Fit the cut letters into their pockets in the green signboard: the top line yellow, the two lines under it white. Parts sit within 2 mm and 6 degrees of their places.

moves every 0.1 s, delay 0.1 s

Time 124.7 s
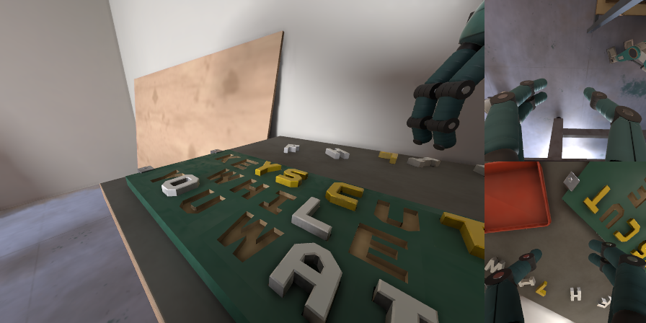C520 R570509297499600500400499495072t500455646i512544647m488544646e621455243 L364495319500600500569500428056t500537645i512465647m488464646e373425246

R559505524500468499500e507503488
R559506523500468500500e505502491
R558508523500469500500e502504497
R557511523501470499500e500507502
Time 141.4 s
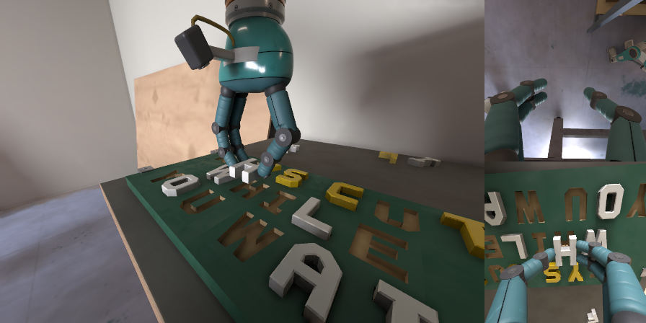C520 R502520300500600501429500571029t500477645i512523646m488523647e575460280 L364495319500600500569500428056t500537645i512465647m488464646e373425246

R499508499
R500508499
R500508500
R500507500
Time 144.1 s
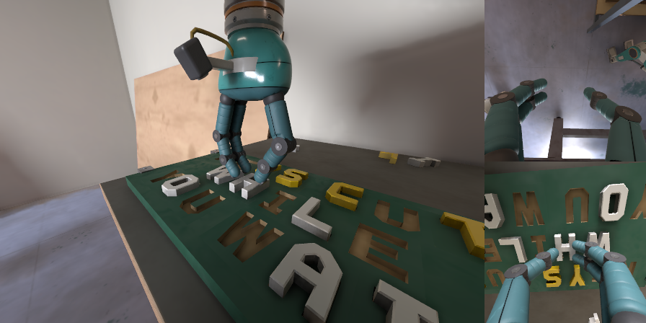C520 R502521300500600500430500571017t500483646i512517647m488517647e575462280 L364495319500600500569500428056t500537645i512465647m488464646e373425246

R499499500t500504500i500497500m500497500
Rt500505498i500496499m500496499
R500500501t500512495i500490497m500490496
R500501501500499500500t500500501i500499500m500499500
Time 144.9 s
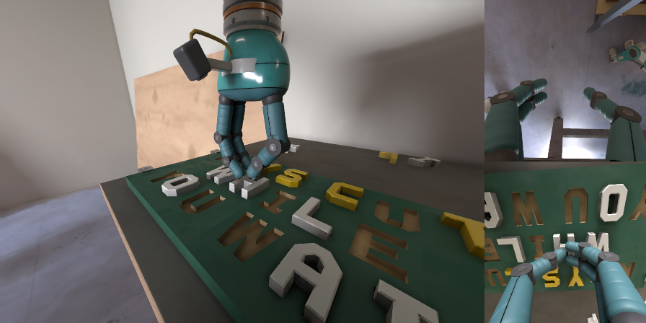C520 R502522300500600500429500570000t500492644i512509645m488509645e575462280 L364495319500600500569500428056t500537645i512465647m488464646e373425246

R500504500
R500508500
R500511500t500498501
R500512499m500502501
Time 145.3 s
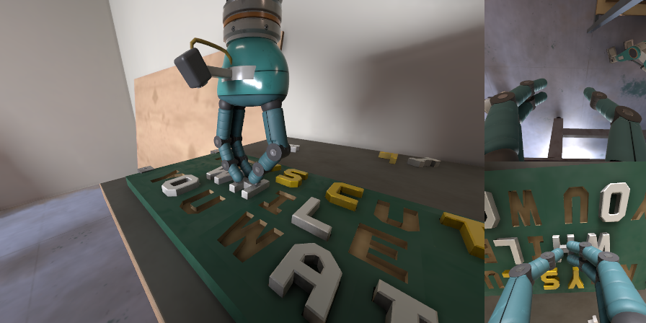C520 R502523300500600500429500570004t500489644i512510646m488510646e575463280 L364495319500600500569500428056t500537645i512465647m488464646e373425246

R500513499t500498501m500501501
R500508499t500502500i500499500m500499500
R501503499t500505499i500496499m500496499
R501502499t500507497i500494498m500495498
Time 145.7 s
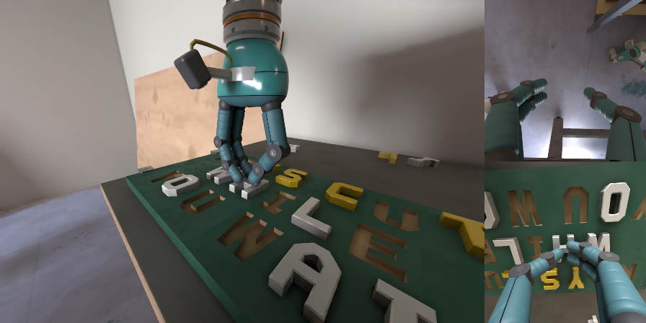C520 R502523301500600501429500571004t500489644i512510646m488510646e574463281 L364495319500600500569500428056t500537645i512465647m488464646e373425246

Rt500505498
R500501500t500501500i500499500m500499500
Rt500493503i500506502m500505502
R499501500t500492504
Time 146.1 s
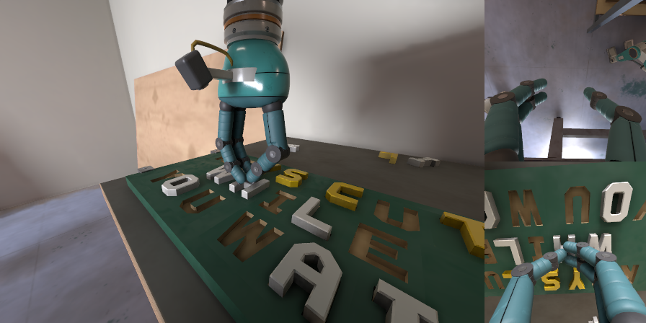C520 R502523300500600500429500570000t500494642i512505644m488506644e575463280 L364495319500600500569500428056t500537645i512465647m488464646e373425246

R500506500t500491504e500500500
R500510500t500492504i500504502m500505502e501502500
R500500500t500491504i500505502e500502500
Rm500506502
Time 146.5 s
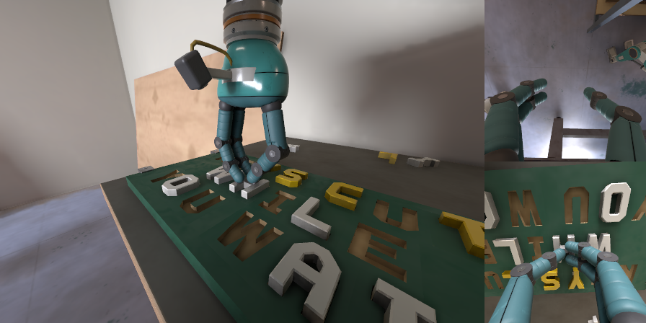C520 R502523301500600501429500570000t500492643i512508645m488507645e575462281 L364495319500600500569500428056t500537645i512465647m488464646e373425246

Rt500492503
Rt500495502i500501500m500501500
Ri500499500m500499500
R501504499t500496502
R501509499
R501514498m500499500
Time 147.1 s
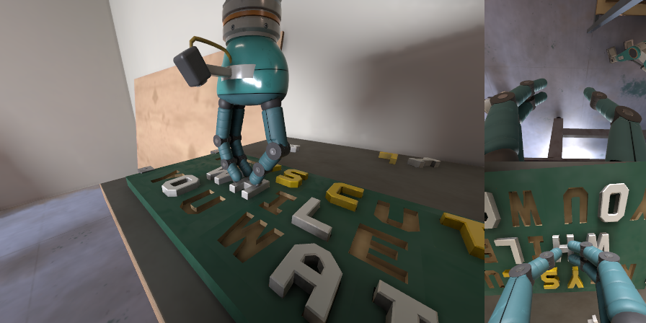C520 R502523300500600500429500570008t500487646i512511647m488512647e574463280 L364495319500600500569500428056t500537645i512465647m488464646e373425246

R501516499t500496502
hold
R500511499
R501507499500500500500
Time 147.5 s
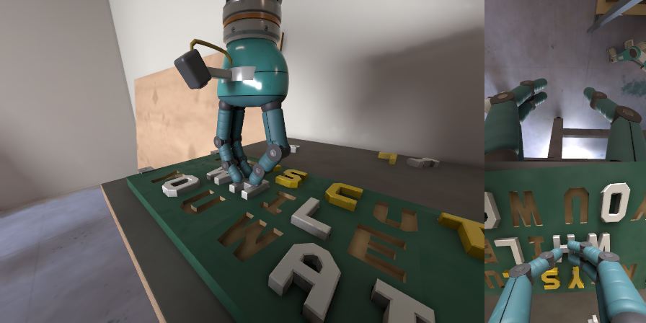C520 R500524301500600500428500569007t500487645i512511647m488511647e574464283 L362496316500600500571500429056t500537645i512465647m488464646e373426244

R501506499t500496502
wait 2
Rt500496502m500499500
hold
R500505500
R500504500
R500503500
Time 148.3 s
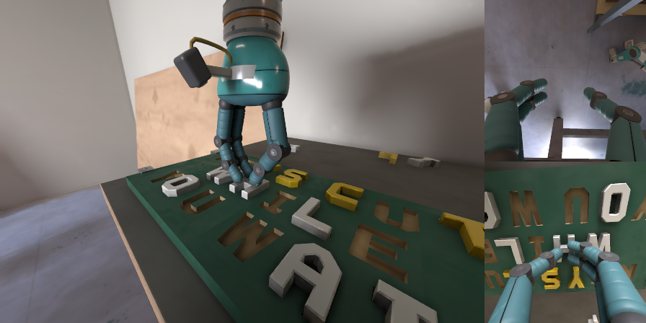C520 R502523300500600500429500570006t500487646i512511647m488511647e575463280 L364495319500600500569500428056t500537645i512465647m488464646e373425246

Rm500501500
hold
R501503499t500497502
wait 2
R501494500t500491501i500505500m500505500
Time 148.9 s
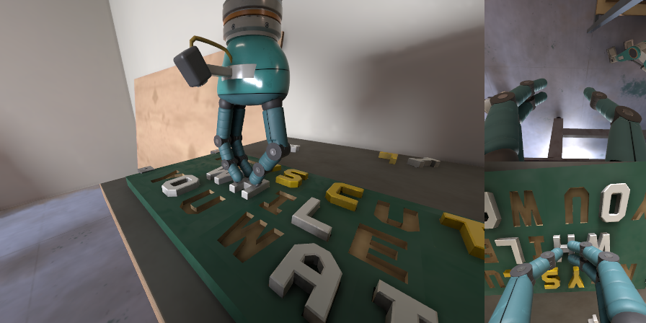C520 R502523300500600501429500570007t500488646i512511647m488511647e575463280 L364495319500600500569500428056t500537645i512465647m488464646e373425246

R503485501500502500500t500480500i500514500m500513500
R512479504500508500500t500477499i500521500m500521500
R524479508500516500500t500480499i500523500m500523500
R539485513500527500500t500489499
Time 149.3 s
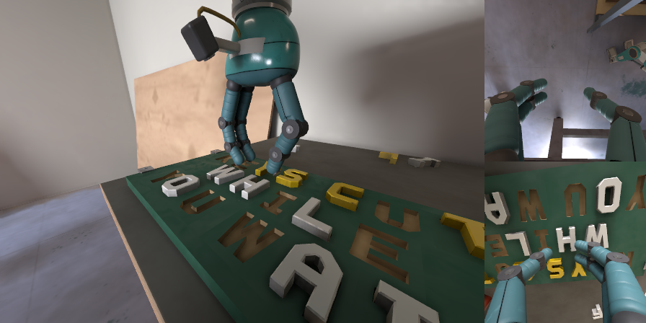C520 R505516301500600500435500576041t500468646i512526647m488526647e577460280 L364495319500600500569500428056t500537645i512465647m488464646e373425246

R552493517500535500500e538493484
R559498519500540500500e541494480
R562500520500542500500
R563501521500543500500
